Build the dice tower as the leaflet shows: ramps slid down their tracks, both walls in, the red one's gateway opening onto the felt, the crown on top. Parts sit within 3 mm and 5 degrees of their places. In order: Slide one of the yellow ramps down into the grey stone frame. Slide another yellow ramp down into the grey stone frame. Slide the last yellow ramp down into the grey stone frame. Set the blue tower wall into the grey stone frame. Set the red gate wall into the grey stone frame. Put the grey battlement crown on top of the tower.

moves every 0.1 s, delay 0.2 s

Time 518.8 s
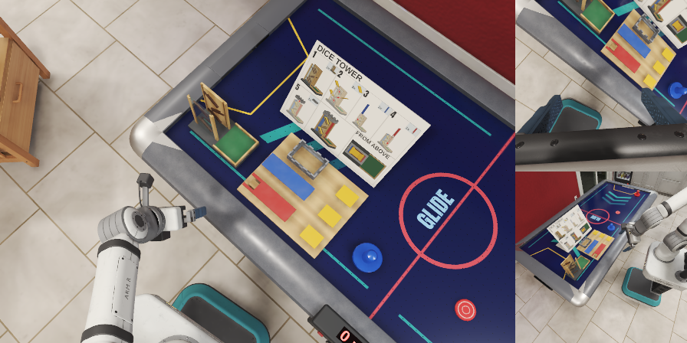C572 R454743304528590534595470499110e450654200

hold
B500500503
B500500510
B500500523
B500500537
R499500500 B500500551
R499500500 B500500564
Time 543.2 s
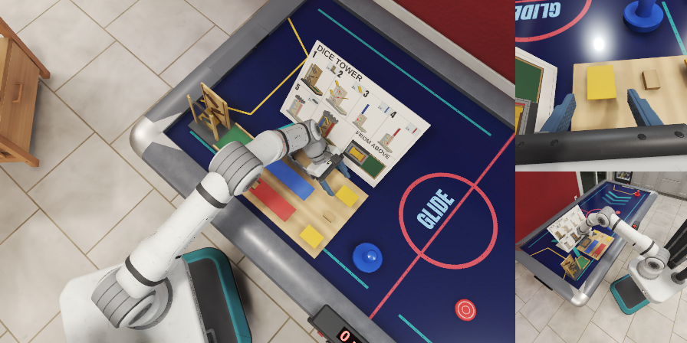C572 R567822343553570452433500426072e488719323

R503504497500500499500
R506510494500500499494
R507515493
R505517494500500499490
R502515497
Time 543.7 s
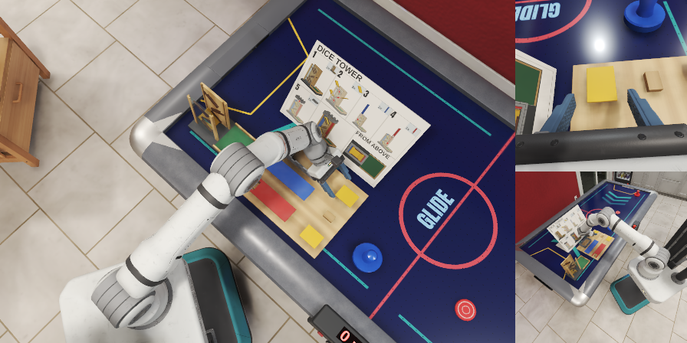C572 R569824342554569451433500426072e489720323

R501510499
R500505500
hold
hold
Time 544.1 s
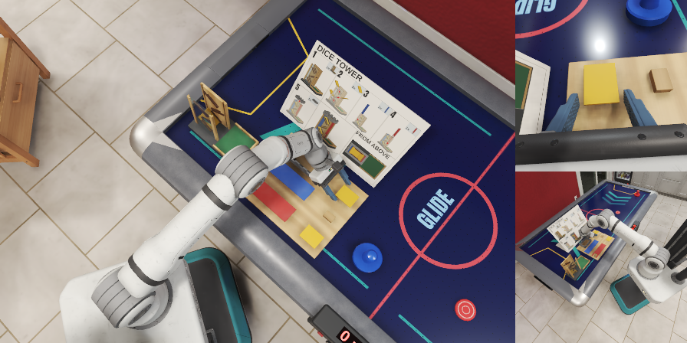C572 R570830341554569451433501426062e491725323

R500499500500500500483
hold
hold
hold
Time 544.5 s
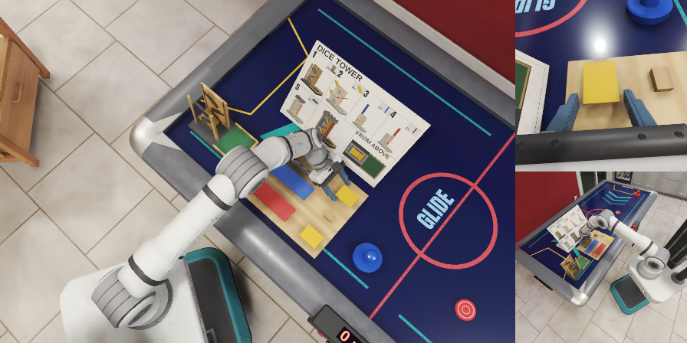C572 R570831341554569451433501426058e491725323

R500499500
R500493500500500500496
R500486500
R500482500
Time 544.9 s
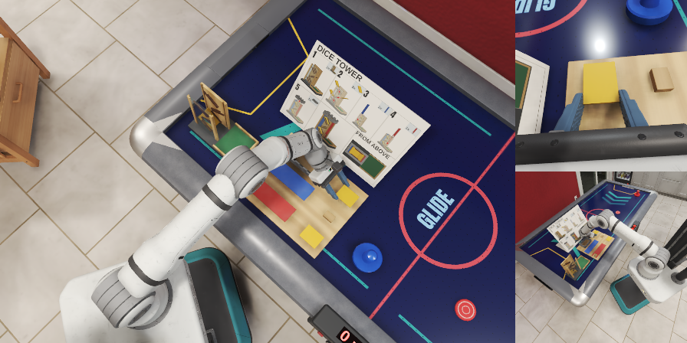C572 R570830341554569451433501426048e491725323

R500483499
R500490500
R500497500
hold
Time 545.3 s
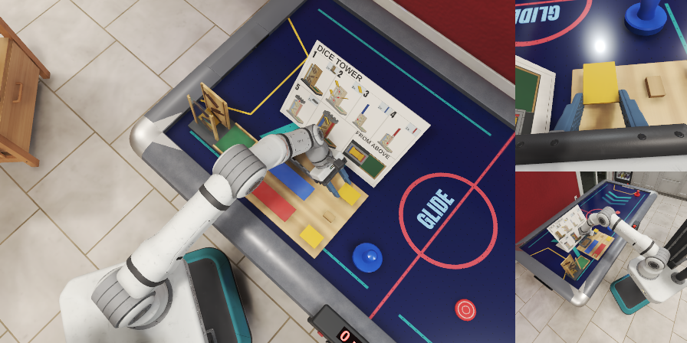C572 R570823340554569452433501426048e490720322

hold
R495497503501500501500
R489493507
R480488513502500502500
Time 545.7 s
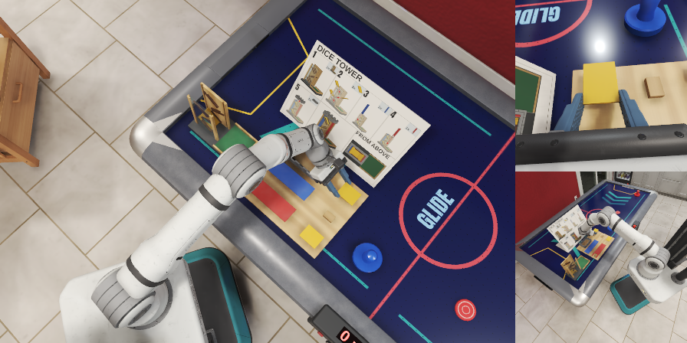C572 R570823341554569451433501426048e490720322

R472484517502500503500
R465479522503501504500
R459477525503501504500
R457475526504500504500
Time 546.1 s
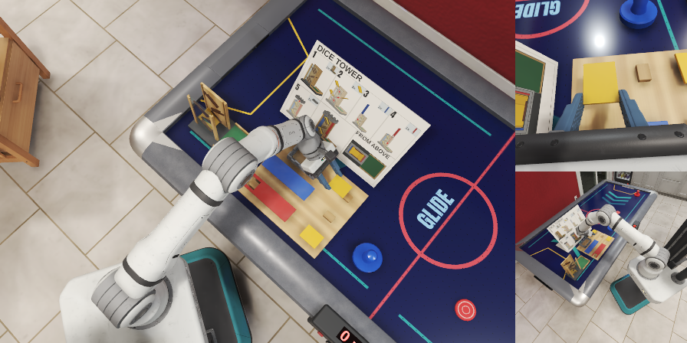C572 R560818347552572454433501426048e485714323

R457475526504500505500
R458475526504500505500
R458476526503500505500
R457476526503500505500
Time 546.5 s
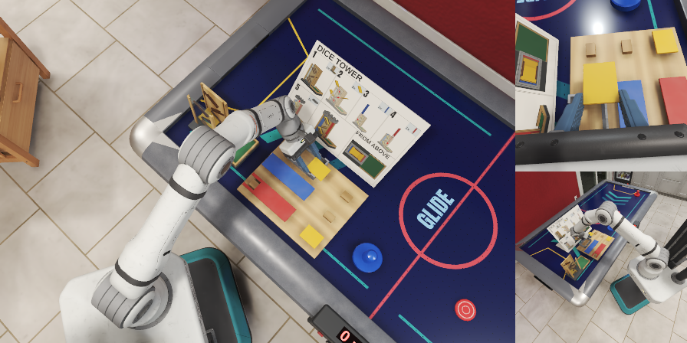C572 R542807358547578458433501426048e474703325

R457475527504500505500
R458475527504501505500
R458476527504501505500
R457476527503500504500
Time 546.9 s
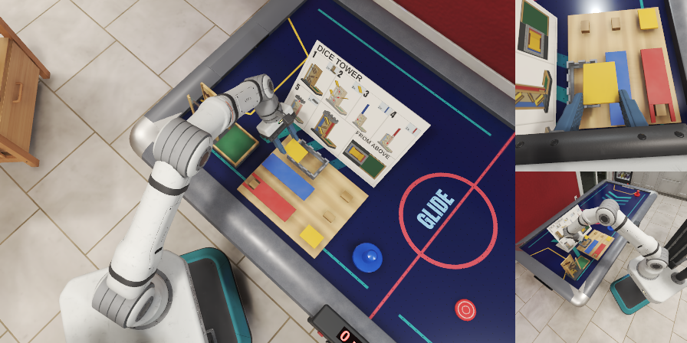C572 R523796370542583463433501426048e463695326

R457475527504500504500
R458475526504500505500
R458475526504500505500
R457476527504500505500
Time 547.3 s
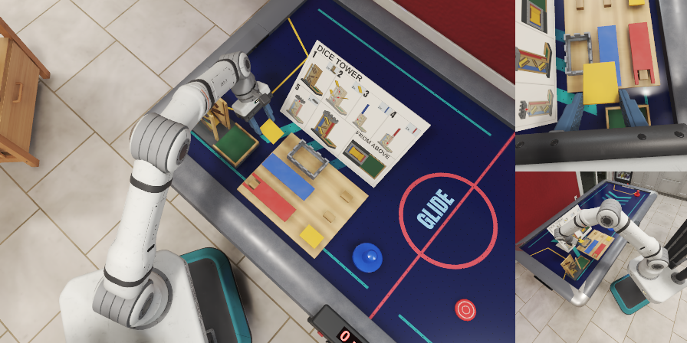C572 R504786381536587468432501426048e453689327

R457477527504500504500
R457480527503500504500
R456482528503500505500
R454486529504500505500
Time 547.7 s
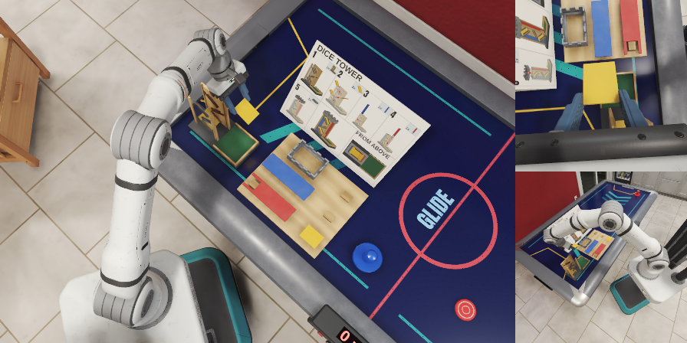C572 R486775393531591473433501426048e444686327

R453490529505500505500
R453493529504500505500
R453495529504500505500
R453499529504500505500
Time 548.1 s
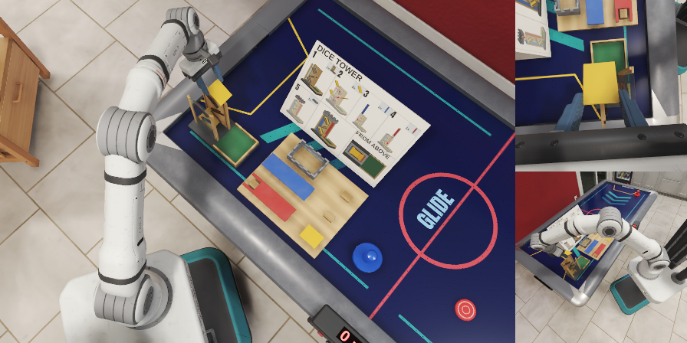C572 R466770406524595478433500426048e436688330

R455502528505500505500
R462507523504500505500
R472511516503500504500
R484514508502500502500
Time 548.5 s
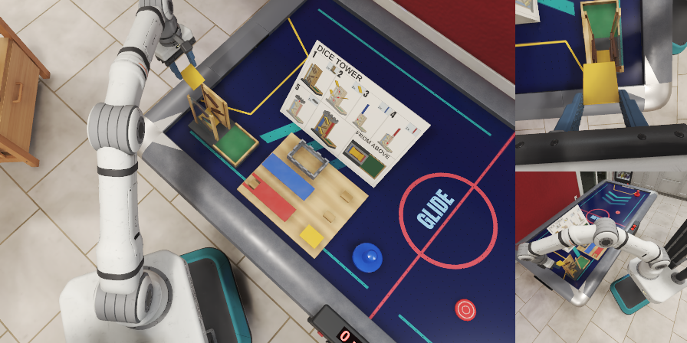C572 R446770418518597484433500426048e429693336

R494514501502500501500
R501512497
R505507495
hold
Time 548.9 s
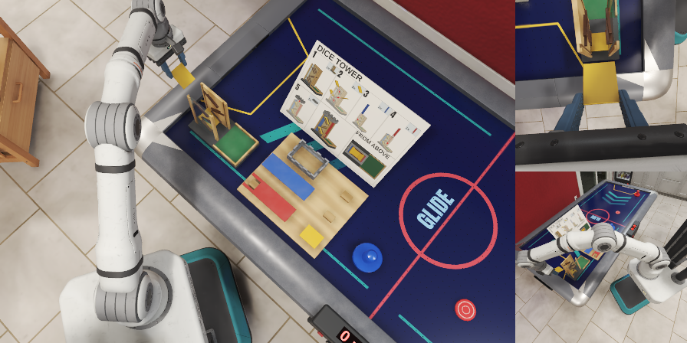C572 R440776421515598487433500426048e426696339

hold
hold
hold
R501501498
R503502497
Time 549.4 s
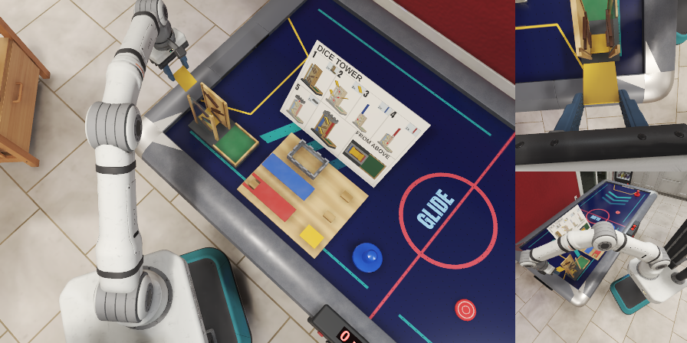C572 R441777420515598487433500426048e427696338

R505504496501501500500
R506505494
R507506493
R507507492
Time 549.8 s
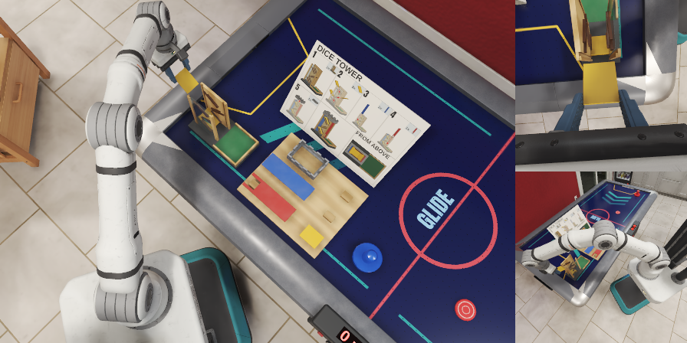C572 R442779419515598488432501426048e427695337

R508507493
R508507493
R507507493
R506507494
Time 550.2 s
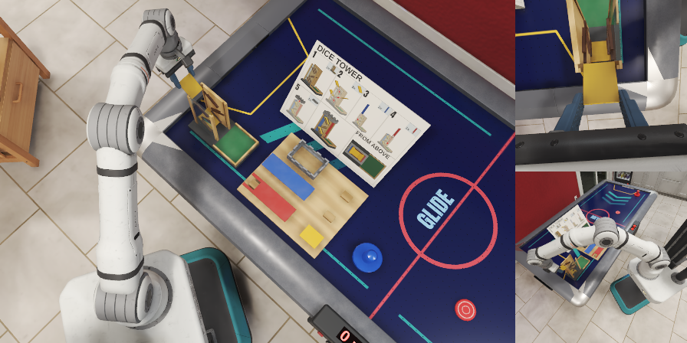C572 R446782415515598488432501426048e429693336

R506506494
R506506495
R505505495
R504503496
